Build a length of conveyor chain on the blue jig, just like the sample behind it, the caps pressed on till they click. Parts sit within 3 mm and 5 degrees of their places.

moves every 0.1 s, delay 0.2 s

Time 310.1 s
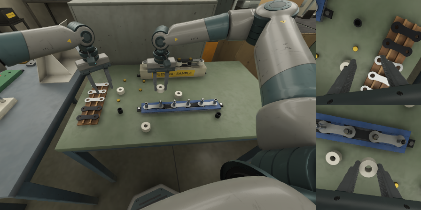C549 R515613378500600501401500489043e596530355 L432610374500600500419500441063e385537302

R566499469e561509466
R554502474e549511470
R537505481
R522508488
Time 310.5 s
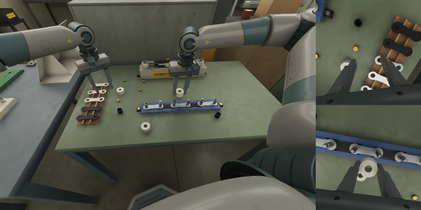C549 R537613368499600501401499489043e618533344 L432610374500600500419500441063e385537303

R511506494
hold
hold
hold
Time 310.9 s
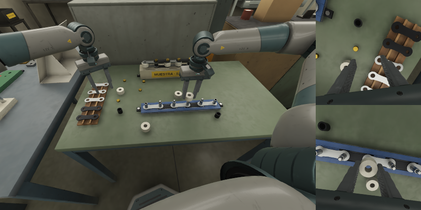C549 R543615365500600500401500489043e623535340 L432610374500600500419500441063e385537302

hold
hold
R499500499
R499501500
R499503500
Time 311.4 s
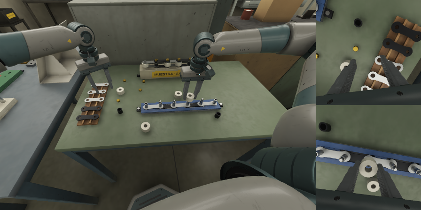C549 R544616365500600500401500489043e624535340 L432610374500600500419500441063e385537303

R499504499
R499506499
R499506498
R499506498
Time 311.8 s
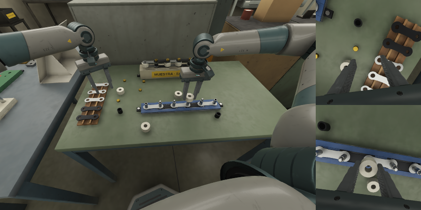C549 R543618365500600500401500489043e623535341 L432610374500600500419500441063e385537303

R499506499
R499506499
R500506499
R500506499
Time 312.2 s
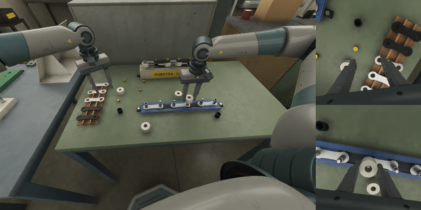C549 R543620365500600500401500489043e623537341 L432610374500600500419500441063e385537303

R500506498
R500507498
R500507499
R499506499
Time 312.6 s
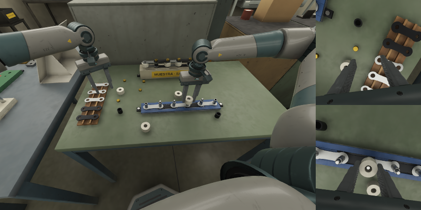C549 R543622365500600500401500489043e623538341 L432610374500600500419500441063e385537303

R499506499
R499506499
R500506499
R500506499
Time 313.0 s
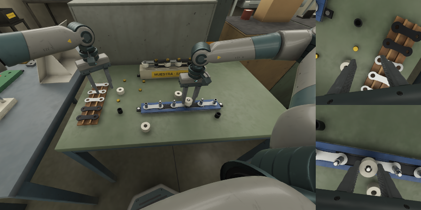C549 R543625366500600500401500489043e623539342 L432610374500600500419500441063e385537303

R500506498
R499506498
hold
R499501499
